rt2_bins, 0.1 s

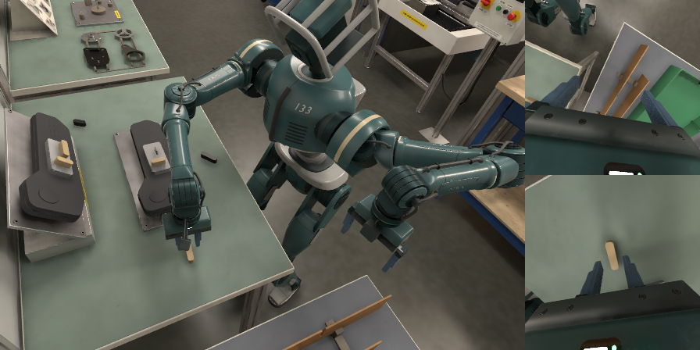R 503 89 55, 1 0 -100, 94 -35 0, 36. L 238 415 222, 0 0 -100, 0 100 0, 110. Base. Camera 738 535 881, -49 -47 -73, -76 63 11

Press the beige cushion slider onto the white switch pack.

0 128 128 128 128 128 128 172 128 128 128 128 128 128 0 128 128 128
